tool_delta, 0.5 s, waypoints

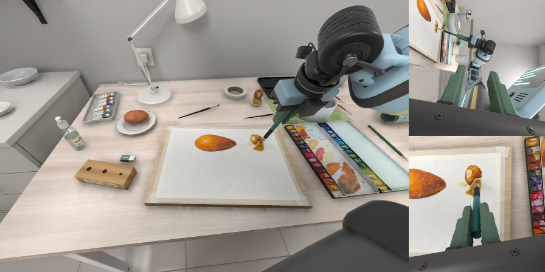R 200 272 334, -5 95 31, 98 -1 18, 11. L -301 125 29, 81 6 59, 17 -98 -14, 32. Base. Head -21 45. Camera 437, 0 71 71, 100 0 0

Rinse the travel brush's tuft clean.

R509499465500499500489 B500500500
